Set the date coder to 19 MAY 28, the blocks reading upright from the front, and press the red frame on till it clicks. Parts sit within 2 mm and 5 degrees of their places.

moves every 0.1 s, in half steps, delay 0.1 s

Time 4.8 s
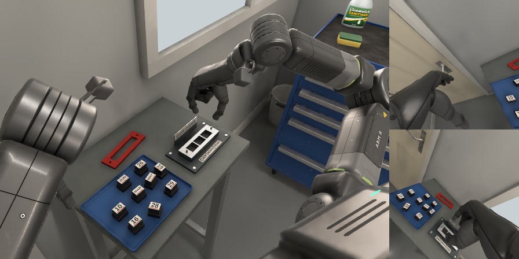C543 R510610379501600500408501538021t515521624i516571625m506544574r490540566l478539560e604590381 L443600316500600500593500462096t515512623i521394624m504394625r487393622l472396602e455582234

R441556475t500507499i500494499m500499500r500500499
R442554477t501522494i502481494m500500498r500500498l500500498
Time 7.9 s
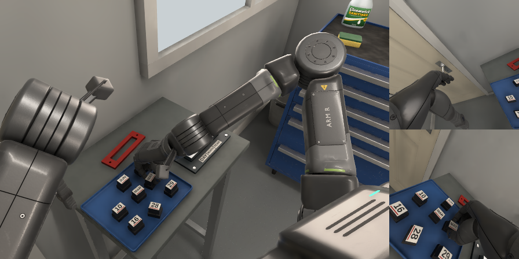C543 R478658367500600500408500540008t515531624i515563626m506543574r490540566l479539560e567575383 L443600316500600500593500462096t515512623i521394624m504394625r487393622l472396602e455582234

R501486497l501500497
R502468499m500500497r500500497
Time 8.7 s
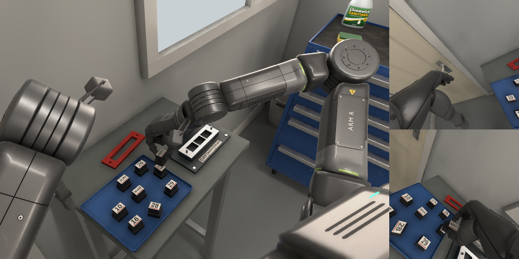C543 R487642378498600498411500545007t515532624i515562625m507544567r490540559l479540554e584577383 L443600316500600500593500462096t515512623i521394624m504394625r487393622l472396602e455582234

R571500581494512502500e580532483
R572498582496512502500e572504469
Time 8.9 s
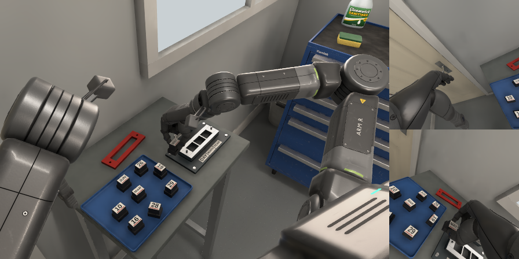C543 R495642387497600495413500549007t515532624i515562625m507544565r490541558l479540553e595586384 L444600317500600500593500462096t515512623i521394624m504394625r487393622l472396602e455582234

R574502582496514502500m500501499r499502499l500501500e563504469
R567508576496514502500e547504473
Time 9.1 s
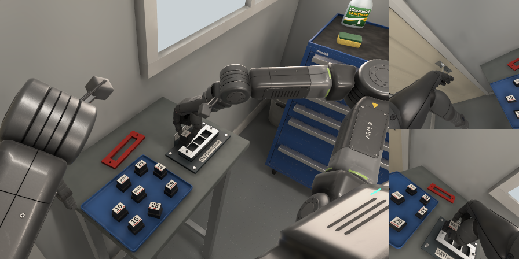C543 R503642396495600493415500553007t515532624i515562625m507544565r490541558l478540552e602587381 L443600316500600500593500462096t515512623i521394624m504394625r487393622l472396602e455582234

R554522562498510501500
R532534534500506500500
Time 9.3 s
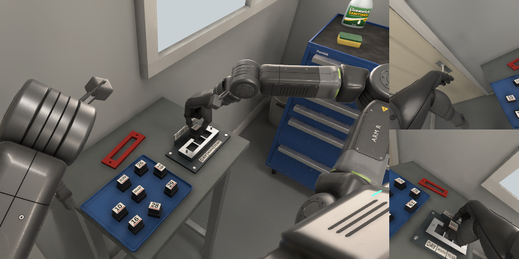C543 R509643404494599492418500557007t515532624i515562625m507545564r490542557l478541552e608587377 L443600316500600500593500462096t515512623i521394624m504394625r487393622l472396602e455582234

R514536513
R505528502
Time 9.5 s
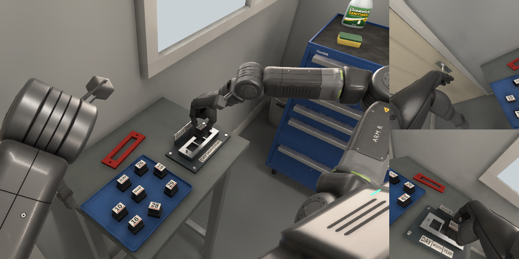C543 R512648407494599491419500559007t515532624i515562625m507545564r490542557l478541552e610587376 L443600316500600500593500462096t515512623i521394624m504394625r487393622l472396602e455582234

R501516497500500500500
R501506497
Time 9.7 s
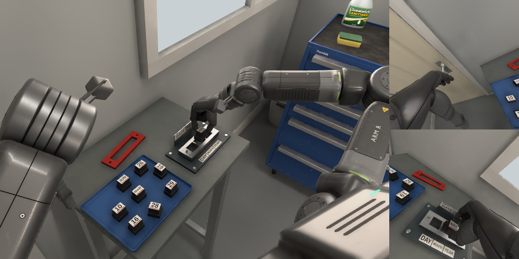C543 R512651407494599492419500559007t515532624i515562625m507545564r490542557l478541552e610588376 L443600316500600500593500462096t515512623i521394624m504394625r487393622l472396602e455582234

hold
hold
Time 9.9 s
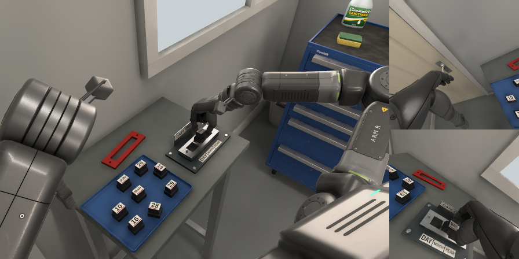C543 R512651407494599491419500559007t515532624i515562625m507545564r490542557l478541552e610588377 L443600316500600500593500462096t515512623i521394624m504394625r487393622l472396602e455582234

hold
R499500498503502501500
R499502498505502502500
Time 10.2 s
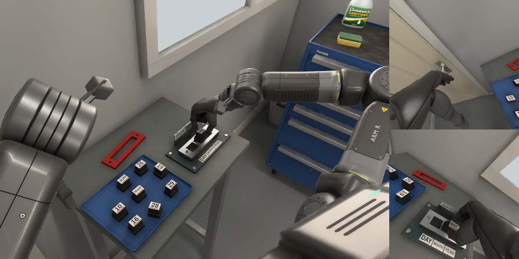C543 R512651408494599491419500559007t515532624i515562625m507545564r490542557l478541552e610588377 L443600316500600500593500462096t515512623i521394624m504394625r487393622l472396602e455582234

R499504498
R501502497502502499500
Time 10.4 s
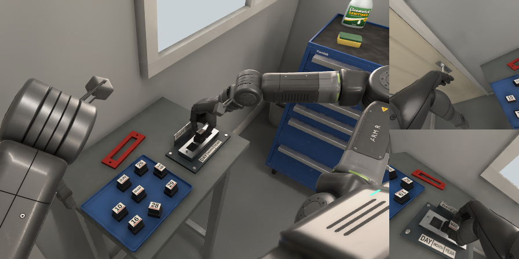C543 R512652408493600493420499559007t515532624i515562625m507545564r490542557l478541552e610587376 L443600316500600500593500462096t515512623i521394624m504394625r487393622l472396602e455582234

R501502497502502499500
R501500497506500498500
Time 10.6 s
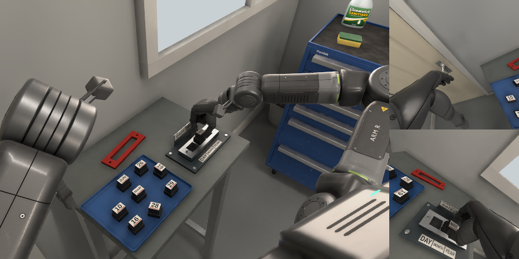C543 R512652408493600494420498560007t515532624i515562625m507545564r490542557l478541552e609587377 L443600316500600500593500462096t515512623i521394624m504394625r487393622l472396602e455582234

R500502496508500494500
R498506494511500491500
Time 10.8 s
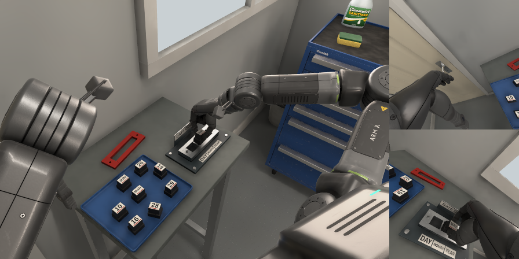C543 R512653408494600495420498560007t515532624i515562625m507545564r490542557l478541552e609587377 L443600316500600500593500462096t515512623i521394624m504394625r487393622l472396602e455582234

R497508493510500493500
R498508494507500495500
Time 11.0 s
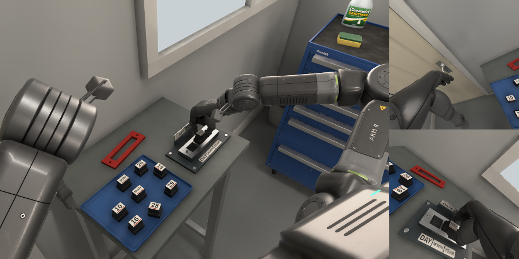C543 R512654408497600499420498560007t515532624i515562625m507545564r490542557l478541552e608587377 L443600316500600500593500462096t515512623i521394624m504394625r487393622l472396602e455582234

R498506496
R500506496
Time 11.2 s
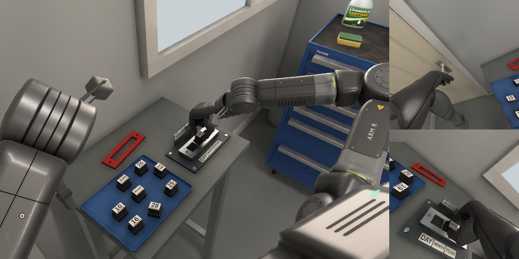C543 R512655407499600502420498560007t515531624i516562625m507545564r490542557l478541552e607587378 L443600316500600500593500462096t515512623i521394624m504394625r487393622l472396602e455582234

R501502497
hold
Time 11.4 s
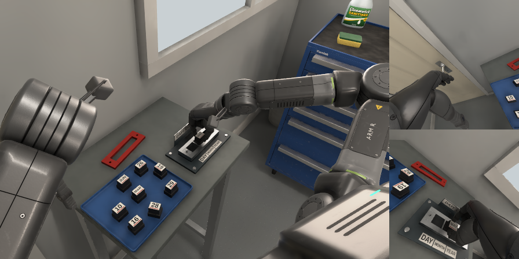C543 R512656407499600502420498560007t515531624i516562625m507545564r490542557l478541552e607587378 L443600316500600500593500462096t515512623i521394624m504394625r487393622l472396602e455582234

hold
Rt501505499i501495499
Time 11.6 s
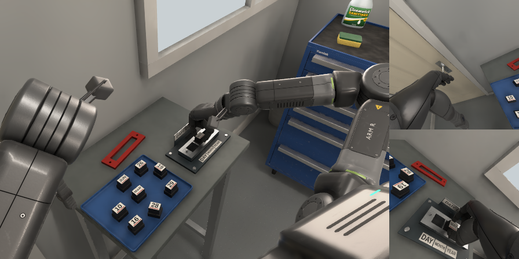C543 R512656407499600502420498560007t515531624i516562625m507545564r490542557l478541552e607587378 L443600316500600500593500462096t515512623i521394624m504394625r487393622l472396602e455582234

Rt500502500i500498500
Rt500499500i500501500
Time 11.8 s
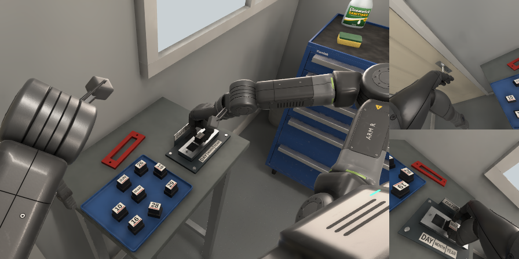C543 R512656407499600502420498560007t515531624i516562625m507545564r490542557l478541552e607587378 L443600316500600500593500462096t515512623i521394624m504394625r487393622l472396602e455582234

Rt500499500i500501500
Rt500498500i500502500
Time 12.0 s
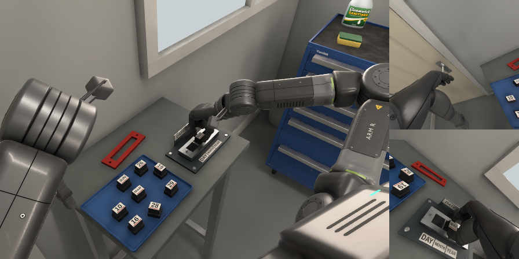C543 R512656407499600502420498560009t515530624i516563626m507545564r490542557l478541552e607587378 L443600316500600500593500462096t515512623i521394624m504394625r487393622l472396602e455582234

Rt500498500i500502500
Rt500495500i500505500m500500502r500499501l500500501
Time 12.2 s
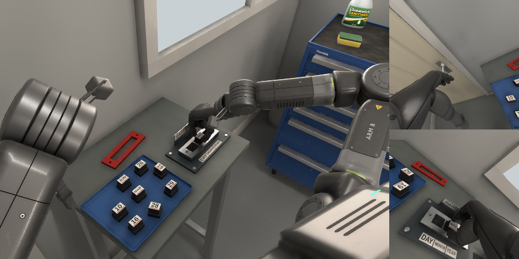C543 R512656407499600502420498560010t515529624i516564626m507545564r490542557l478541552e607587378 L443600316500600500593500462096t515512623i521394624m504394625r487393622l472396602e455582234

Rt500496500m500498504r500500503l501498503
Rm500499503r500500504l500499503
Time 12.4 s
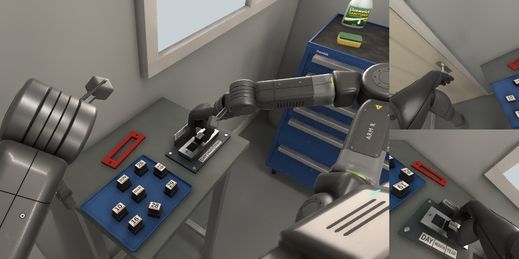C543 R512656407499600502420498560013t515527624i516566626m507545564r490542558l478541553e607587378 L443600316500600500593500462096t515512623i521394624m504394625r487393622l472396602e455582234

Ri499501500m500500506r500500504
Rt500499500m500500506r500500503l501498503
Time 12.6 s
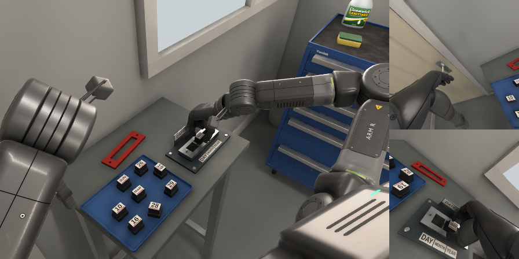C543 R512656407499600502420498560016t515525624i516569626m507543567r490542560l478540555e607587378 L443600316500600500593500462096t515512623i521394624m504394625r487393622l472396602e455582234

R501494497l501499503
R501486497r500500502
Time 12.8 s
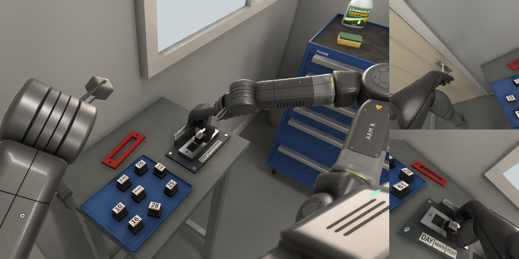C543 R512656407499600502420498560016t515525624i515569626m507543571r490542562l478540556e607587378 L443600316500600500593500462096t515512623i521394624m504394625r487393622l472396602e455582234

R500464496m500500502l500500502
R497448493500506500500
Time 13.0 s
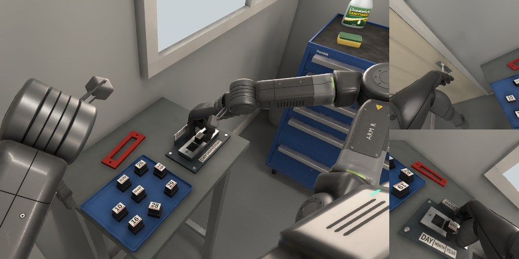C543 R512655407499600502420498560017t515524624i515569626m507543573r490542564l479539558e607587378 L443600316500600500593500462096t515512623i521394624m504394625r487393622l472396602e455582234

R484454478500528500500r500499501e486508513
R468470461500550500500e460526534
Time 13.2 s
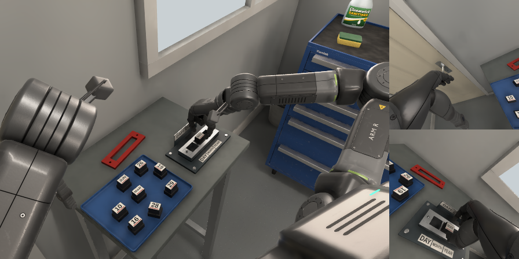C543 R511650407499600502421498561017t515524624i515569626m507543574r490542564l478539559e607586377 L443600316500600500593500462096t515512623i521394624m504394625r487393622l472396602e455582234

R463484459500556500500r500499501e440530543
R468494466500552500500e435518536
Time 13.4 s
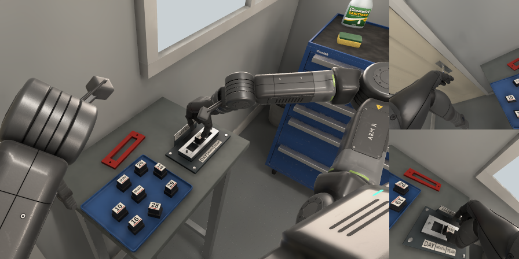C543 R508646403500600502433499574017t515524624i515569626m507543574r490541565l478539559e604588380 L443600316500600500593500462096t515512623i521394624m504394625r487393622l472396602e455582234

R477496471500546500500e434478517
R476496469500544500500e426426495
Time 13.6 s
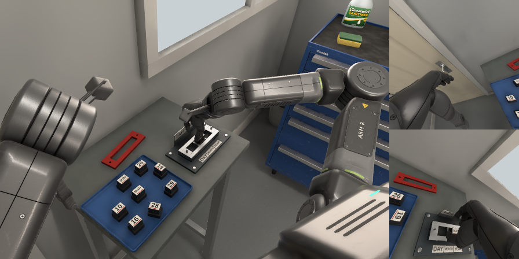C543 R505646400500600502448499586017t515524624i515569626m507543574r490541566l478539560e597590384 L443600316500600500593500462096t515512623i521394624m504394625r487393622l472396602e455582234

R468494459500554500500e395394477
R459496450498566501500e367400468
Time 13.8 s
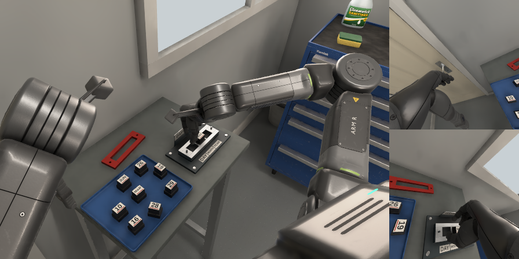C543 R503646397501600502463499593017t515524624i515569626m507543574r490541566l478539560e589583384 L443600316500600500593500462096t515512623i521394624m504394625r487393622l472396602e455582234

R453498446499572503500e361426466
R451500447499576503500e365472479
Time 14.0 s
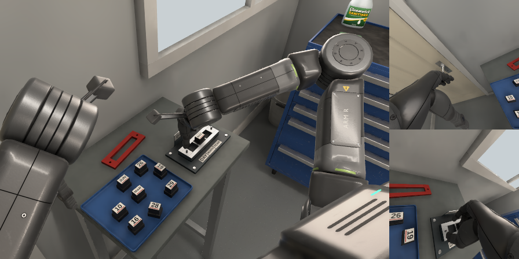C543 R498646392501600501486499599017t515524624i515569626m507543574r490541566l478539560e575572381 L443600316500600500593500462096t515512623i521394624m504394625r487393622l472396602e455582234

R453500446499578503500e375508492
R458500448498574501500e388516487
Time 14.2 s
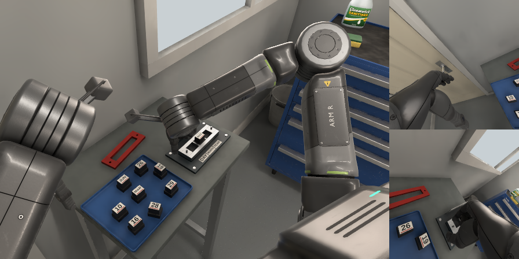C543 R493646386501600501513499599017t515524624i515569626m507543574r490541566l478539560e560567378 L443600316500600500593500462096t515512623i521394624m504394625r487393622l472396602e455582234

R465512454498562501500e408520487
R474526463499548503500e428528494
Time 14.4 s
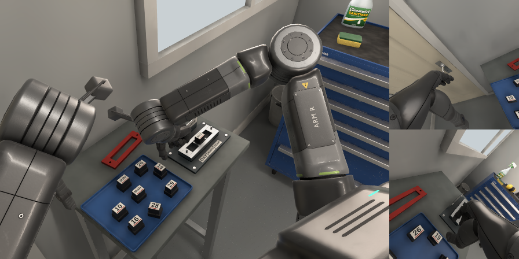C543 R488646381501600501540499592017t515524624i515569626m507543574r490541566l478539560e548569377 L443600316500600500593500462096t515512623i521394624m504394625r487393622l472396602e455582234

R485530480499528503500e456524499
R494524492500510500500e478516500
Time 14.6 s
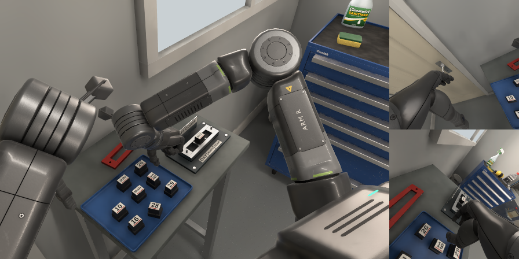C543 R485649377500600500556500583017t515524624i515569626m507543574r490541566l478539560e540572376 L443600316500600500593500462096t515512623i521394624m504394625r487393622l472396602e455582234

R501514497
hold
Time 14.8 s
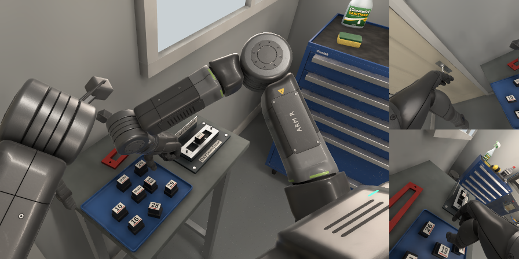C543 R484652376500600500560500580017t515524624i515569626m507543574r490541566l478539560e537574376 L443600316500600500593500462096t515512623i521394624m504394625r487393622l472396602e455582234

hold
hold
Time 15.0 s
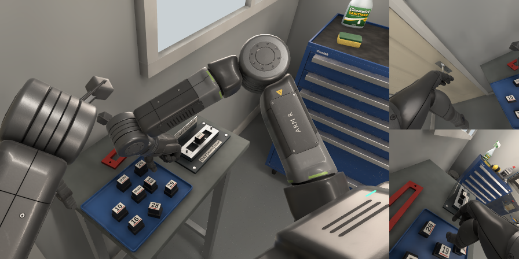C543 R484653376500600500560500580017t515524624i515569626m507543574r490541566l478539560e537574376 L443600316500600500593500462096t515512623i521394624m504394625r487393622l472396602e455582234

R499494492497500503500t500502500i500498500
R495492483493500505500t501504500i501495499m499500499
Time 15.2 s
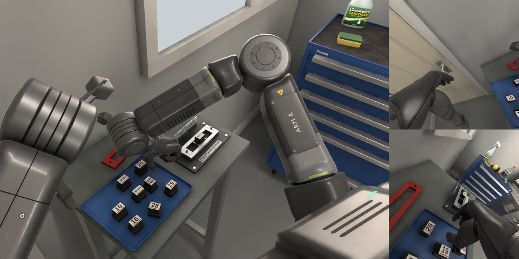C543 R484653376500600500560500580017t515524624i515569626m507543574r490541566l478539560e537574376 L443600316500600500593500462096t515512623i521394624m504394625r487393622l472396602e455582234

R489490470489498509500t500502500i500498500m499500500
R485490461485496511500
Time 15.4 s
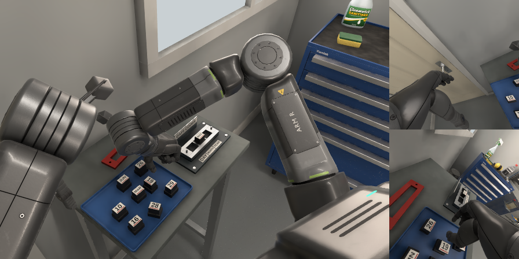C543 R483652374498600497560504580013t515527624i515566625m506543574r490541566l478539560e538574376 L443600316500600500593500462096t515512623i521394624m504394625r487393622l472396602e455582234

R486496462485498511500t500499500
R488502466487498510500
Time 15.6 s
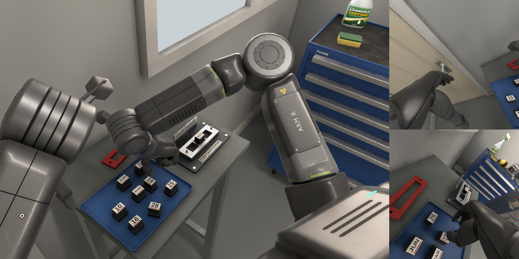C543 R481651370494599491558511580013t515527624i515567626m506543574r490541566l478539560e538574376 L443600316500600500593500462096t515512623i521394624m504394625r487393622l472396602e455582234

R492504475491498508500
R496502484493498505500
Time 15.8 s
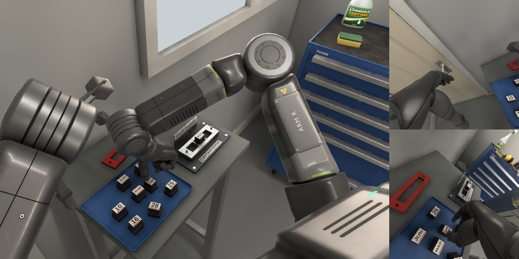C543 R480652366490599486558517580014t515526624i515567626m506543574r490541566l478539560e539574377 L443600316500600500593500462096t515512623i521394624m504394625r487393622l472396602e455582234

hold
R500498496
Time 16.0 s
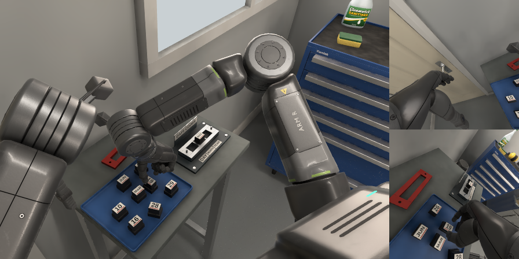C543 R479653365489598485557519580014t515526624i515567626m506543574r490541566l478539560e539574377 L443600316500600500593500462096t515512623i521394624m504394625r487393622l472396602e455582234

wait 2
R498512496t500503500i500495499
R498526496t500505500i500493500
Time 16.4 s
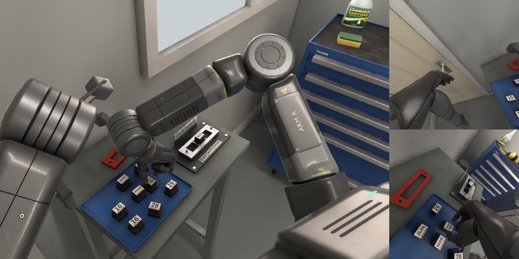C543 R479653365489598484557519580014t515526624i515567626m506543574r490541566l478539560e539574377 L443600316500600500593500462096t515512623i521394624m504394625r487393622l472396602e455582234

R498526496
R498514496t500504500i501495500
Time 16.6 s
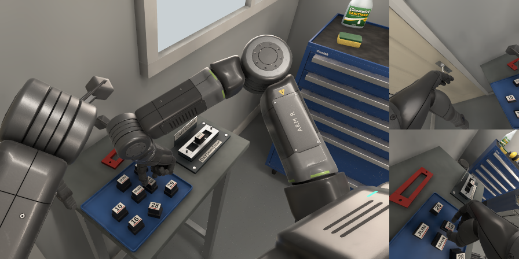C543 R479656365489598484557519580009t515529624i515563626m506543574r490541566l478539560e538575377 L443600316500600500593500462096t515512623i521394624m504394625r487393622l472396602e455582234

Rt500502500
Rt501507498i501492497m500500498r500500498l501501498
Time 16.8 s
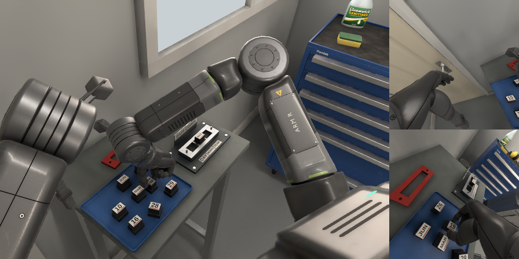C543 R478657365489598484557519580008t515529625i515562626m506543574r490541566l478539560e537576377 L443600316500600500593500462096t515512623i521394624m504394625r487393622l472396602e455582234

Rm500500497r500500497
R501498497t501510497i501491497m500500497r500500497l501501497
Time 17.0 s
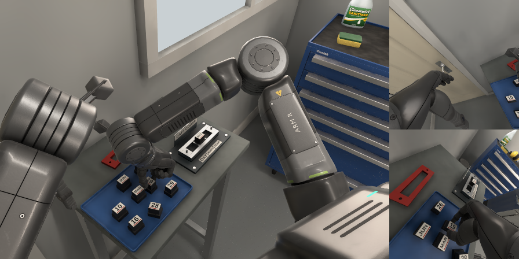C543 R479657365489598485557519580008t515529625i516561626m506543574r490541565l478539559e537576377 L443600316500600500593500462096t515512623i521394624m504394625r487393622l472396602e455582234

R501488497t501510498i501492498m500500497r500500497
R501472497t501509498m500500497r500500497l500500498
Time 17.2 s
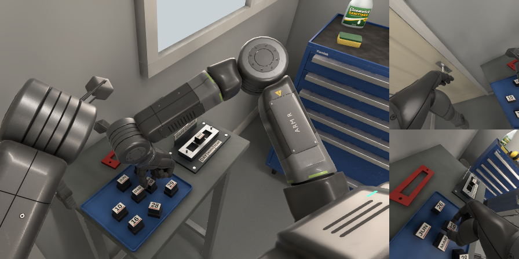C543 R478658365489598484557519580008t515529624i515561625m506543572r490541563l479540557e537576377 L443600316500600500593500462096t515512623i521394624m504394625r487393622l472396602e455582234

R501448497m500500497r500500497l500500498e515488500
R504430500501496502500
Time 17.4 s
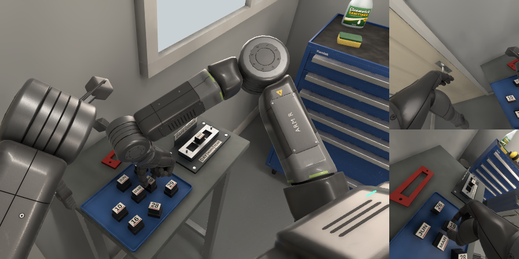C543 R478655365489598484557519580007t515530624i515561626m506544570r490541561l479540556e537575377 L443600316500600500593500462096t515512623i521394624m504394625r487393622l472396602e455582234

R519434520501474502500m500500497r500501498l500501498
R532448541502448504500
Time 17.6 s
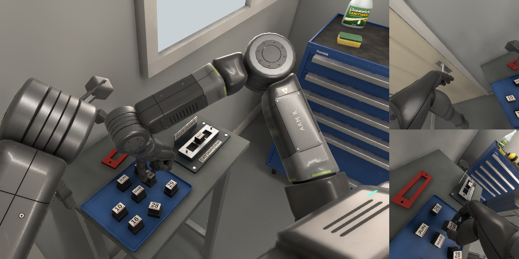C543 R479648365489598484556519581007t515530624i515561626m506544569r490541560l479540554e540573377 L443600316500600500593500462096t515512623i521394624m504394625r487393622l472396602e455582234

R542470554502432504500m500500497r500501498l500501498
R546488557502426504500
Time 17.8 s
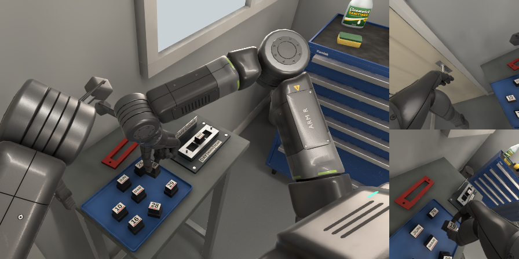C543 R482643369491598483540519589007t515530624i515561626m506544567r490541559l478541553e549573379 L443600316500600500593500462096t515512623i521394624m504394625r487393622l472396602e455582234

R546498557502426506500
R546498557502426506500e615586540
